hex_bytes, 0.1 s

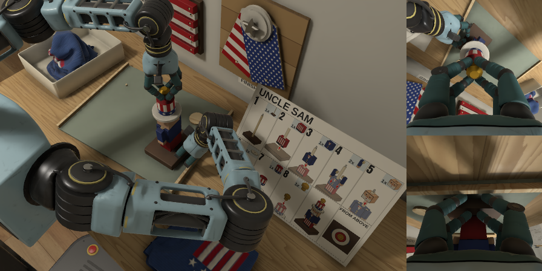R -52 899 619, -37 89 26, -56 1 -83, 23, tips 18 -20 130, 19 20 130, -19 12 128, -19 -13 128. L -104 672 657, 0 100 1, -100 0 -2, 1, tips 20 7 130, 19 -10 130, -19 -8 130, -19 8 130. Base. Camera 935, 0 80 61, 100 1 0

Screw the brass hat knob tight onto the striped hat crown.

800800800800800800C09800800800800800800800800800800800800800800800800800800E3D8008348098007CA80E8007CA809800835807800800800
